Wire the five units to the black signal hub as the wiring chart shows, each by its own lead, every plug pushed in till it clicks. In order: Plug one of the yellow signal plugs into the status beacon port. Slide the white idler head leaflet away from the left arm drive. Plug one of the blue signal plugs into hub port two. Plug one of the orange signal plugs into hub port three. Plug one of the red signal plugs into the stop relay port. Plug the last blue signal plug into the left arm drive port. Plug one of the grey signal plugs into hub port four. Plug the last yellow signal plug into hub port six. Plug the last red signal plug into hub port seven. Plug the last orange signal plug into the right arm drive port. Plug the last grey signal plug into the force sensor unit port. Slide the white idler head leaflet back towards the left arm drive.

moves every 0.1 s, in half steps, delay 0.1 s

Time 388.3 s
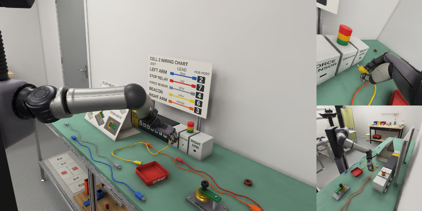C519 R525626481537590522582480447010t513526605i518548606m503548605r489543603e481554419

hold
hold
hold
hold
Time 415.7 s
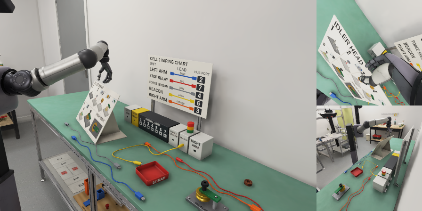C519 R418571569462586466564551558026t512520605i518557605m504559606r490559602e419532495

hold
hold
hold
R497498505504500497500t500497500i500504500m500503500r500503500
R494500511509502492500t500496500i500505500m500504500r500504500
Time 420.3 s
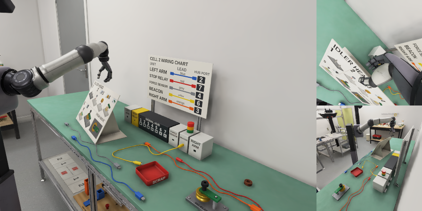C519 R414575585458586471572551547035t512516605i518563605m503563606r489564602e411529510

R488536500
R484532493e513514492
R482530489
R482526489
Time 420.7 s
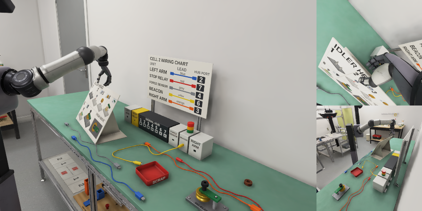C519 R412583586458586472572551547035t512516605i518563605m503563606r489564602e412532511

R486522490
R491514494
R495508495
hold
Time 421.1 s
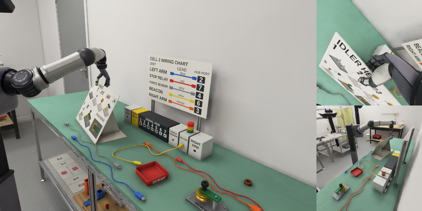C519 R410586585458586472572551547035t512516605i518563605m503563606r489564602e413533510

R498500498
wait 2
Rt500506500i499496500m500495500r500496500
Rt500507500m500494500r500495500
Ri500496500m500494500r500495500
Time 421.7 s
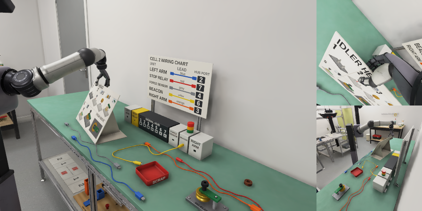C519 R410586585458586472572551547031t512518605i518562605m504561606r489562602e413533510

Rt500505500i500496501m500494500r500495500
Rt500505500i500496500m500494500r500495500
Ri500495500m500494500r500495500
Rt500505500i500494500m500494500r500495500
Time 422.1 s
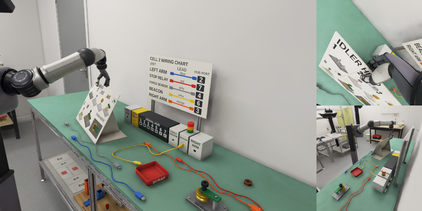C519 R410586585458586472572551547018t512525605i518557606m504553606r489556602e413533510

Rt500505500i500495500m500494500r500495500
Rt500505500i500494500m500494500r500495500
Rt500505500i500494500m500494500r500495500
Rt500505500i500494500m500495500r500495500
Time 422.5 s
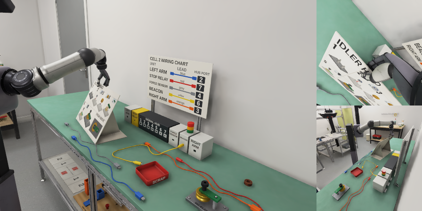C519 R410586585458586472572551547006t512530605i518550606m504547606r489550602e413533510

Rt500505500i500494500m500499499r500495500
Rt501506498i500495499m500496498r500492500
Rt502519491i499490495m500492496
Rt504531483i499484491m501488494r501494497
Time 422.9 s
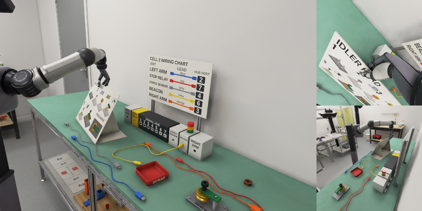C519 R410586585458586472572551547000t512533605i518545606m503545606r489545603e413533510

Rt505534479i499483490m501488493r502492496
Rt505534480
Rr501494497
hold
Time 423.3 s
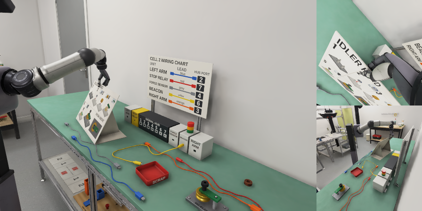C519 R410587585458586471572551547000t513534604i517543604m506543605r489543603e413533510

Rr501493497
hold
R498496498500500500500
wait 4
R493496497
R489492496502500500500i499484492r502492496
R480492494502496500500
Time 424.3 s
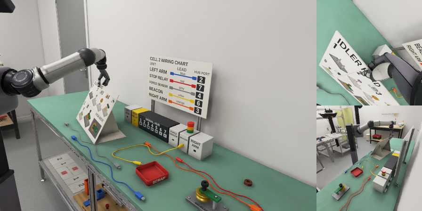C519 R410586585458586472572551547000t513534604i517543604m506543605r489543603e413533510

R474492491502492500500
R468494490500490500500
R463496489500488500500
R461498489498488500500
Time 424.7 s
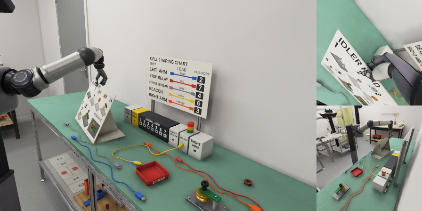C519 R405585583460586470569550552000t514534604i519543605m506543605r490542602e414532508

R463498489500488500500
R470498491500490500500
R478498494
hold
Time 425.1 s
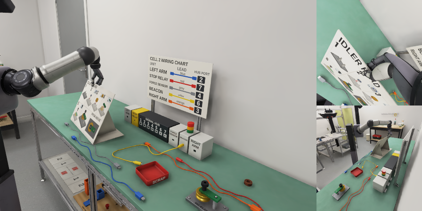C519 R400585582462586467566550556000t514534604i519544605m506543605r490542602e414531507

R493498497
hold
Ri498485492
hold
hold
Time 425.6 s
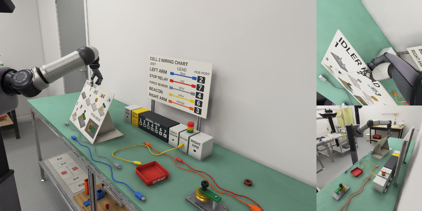C519 R400585581462586467565550557000t514534604i517544605m506543605r490542602e414531507

R498502498
R498506498
hold
hold
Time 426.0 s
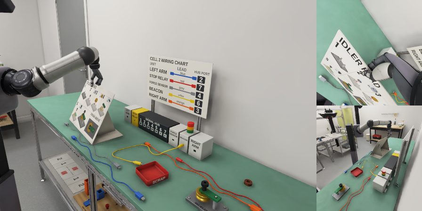C519 R400586581462586468565550557000t513534604i516544604m506543605r490542602e414531507

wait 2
Rt502518492i501492496m499494497r500496498
Rt500501500i500499500m500499500r500499500
Rt500499500i500501500m500501500r500502500
Rt500498500i499503500m501503500r500503500
Rt500497499i499504499m501504499r500505500
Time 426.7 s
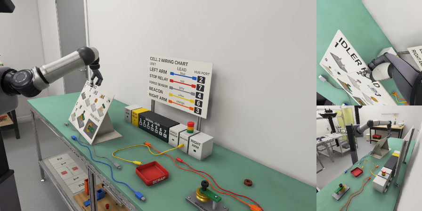C519 R400586581462586467565550556001t513532605i516545605m505545606r490544603e414531507

R498498498500498500500t500492499i499508500m501509500r501510500
Rt499488500i500512501m499509500r500514500
Rt499491500i501510501m499509500
Rm499506500
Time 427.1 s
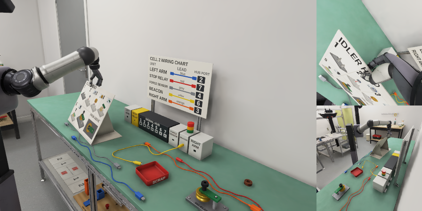C519 R400586581462586467565551557019t513523604i516554605m505554606r490556603e414531507

Rt500498500i501503500
Rm499502500
Ri501501500
R500494500
R502488502m499500500
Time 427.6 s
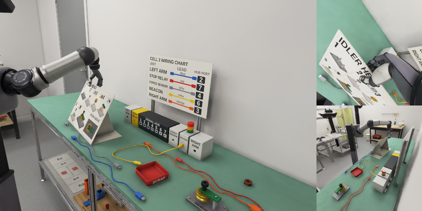C519 R400586581462586467565551557027t513520604i517559605m504559605r490560603e414531507

R505478507
R510466510
R513456514e492496510
R515446514
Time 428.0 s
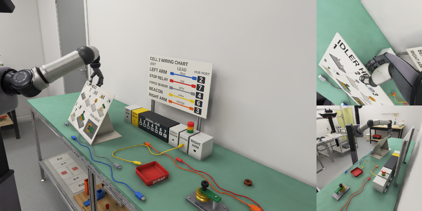C519 R401583582462586467565551557027t513520604i518559605m503559605r490560603e413530508

R512448512
R510456508
R505470503
R500484502
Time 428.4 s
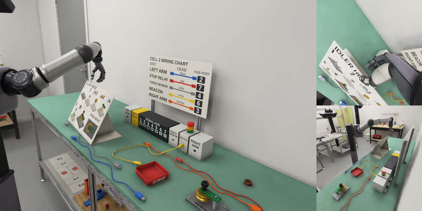C519 R404575585462586467565551557027t513520604i518559605m503559605r490560603e411529510

hold
hold
hold
R493498495504502497500
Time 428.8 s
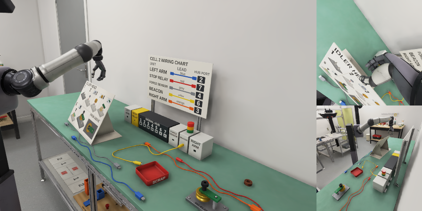C519 R404573585462586467565551557027t513520604i518559605m503559605r490560603e410528510

R487500494509502494500
R480500492516502489500
R473500489523502483500
R468502484529502480500
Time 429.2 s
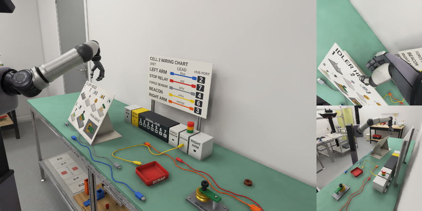C519 R402574584467591475568542560027t513520604i518559605m503559605r490560603e412527506

R462504483532502478500
R460504483532502478500
R458504483534504477500e516504464
R458504483534504477500
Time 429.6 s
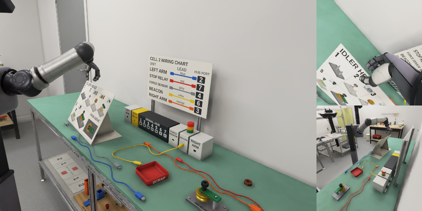C519 R396575582480598494574519565027t513520604i518559605m503559605r490560603e415526498

R460506483535504479500
R460506483535502479500
R460506483534502477500
R460506483534502477500
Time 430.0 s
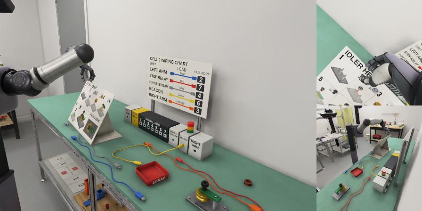C519 R390576580493599516576495565027t513520604i518559605m503559605r490560603e416526495

R458506483534502477500
R461506485533502480500
R465506488527502483500
R474504491520502488500
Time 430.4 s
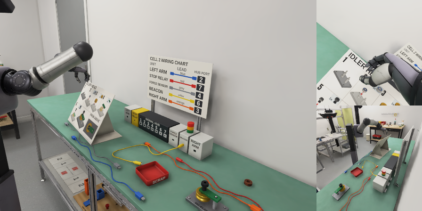C519 R384577578505594533575474561027t513520604i518559605m503559605r490560603e415525495

R482502493515502491500
hold
R496500499
hold
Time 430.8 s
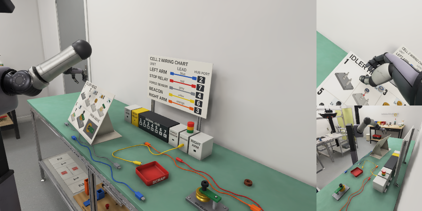C519 R382577577510591541574466558027t513520604i518559605m503559605r490560603e413523497

hold
hold
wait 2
B496498503
B490494508
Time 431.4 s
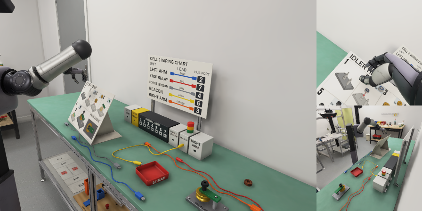C519 R381577578510591541574466558027t513520604i518559605m503559605r490560603e413523497

B483488513
B476483518
B470479524
B464475529
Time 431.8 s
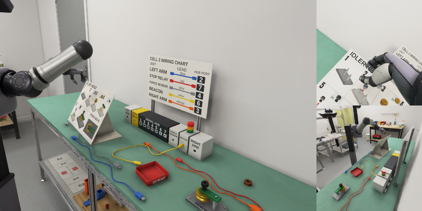C519 R381577570508591541571466562027t513520604i518559605m503559605r490560603e417523492

B459471533
B454468537
B450464540
B446462543
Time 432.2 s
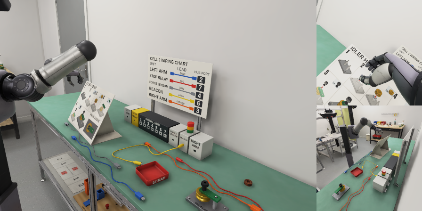C519 R380577559504591542565466568027t513520604i518559605m503559605r490560603e422523485

B444460545
B443459547
B442457548
B441458547
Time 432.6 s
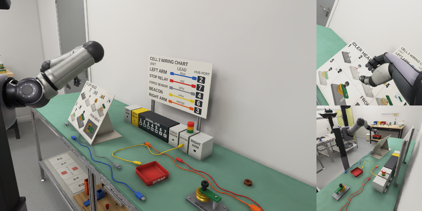C519 R382577538498591542553466577027t513520604i518559605m503559605r490560603e436523471

B442458546
B444460545
B447461544
B450464541
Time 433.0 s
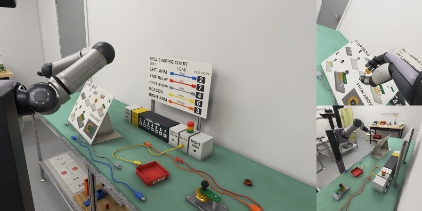C519 R387577521492591541543466584027t513520604i518559605m503559605r490560603e449523462

B453467538
B458471534
B463474529
B469478524
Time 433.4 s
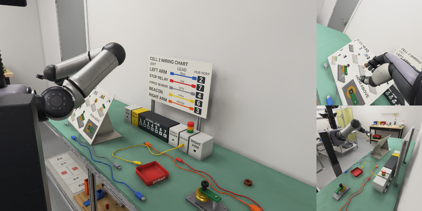C519 R392577508488591540534466588027t513520604i518559605m503559605r490560603e460523456

B475483520
B482488515
B489493509
hold
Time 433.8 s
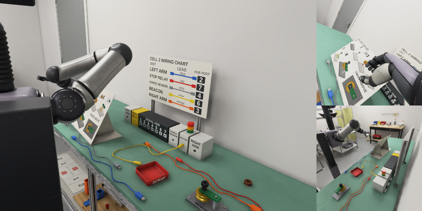C519 R395577503486591540530466589027t513520604i518559605m503559605r490560603e464523454

hold
B500500500
R500502500
R509514494494504499500
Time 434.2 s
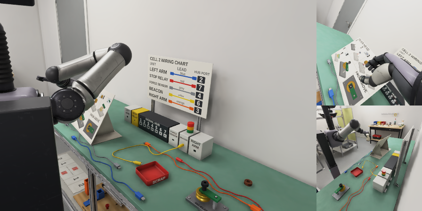C519 R394577503486591539529466589027t513520604i518559605m503559605r490560603e465523454

R519536490483508497500e500502502
R530566484473514495500e498500502
R546592475460522495500e496500503
R564614460450530493500e497502505
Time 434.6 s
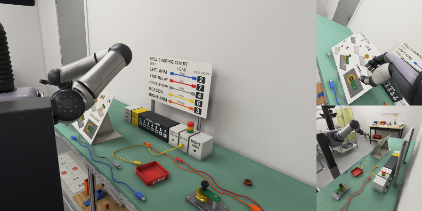C519 R399588500490596527536478591027t513520604i518559605m503559605r490560603e465523454

R583628442440540493500e497504505
R597636421431550491500e497506507
R609634398425562492500e497504505
R617626374423574490500e497504507
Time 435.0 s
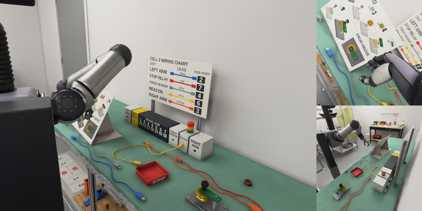C519 R416612486497599489560511579027t513520604i518559605m503559605r490560603e464524455

R621610353422588488500e497504505
R618590339424600484500e497504507
R609566331429612479500e497504505
R594542332436622473500e497504505
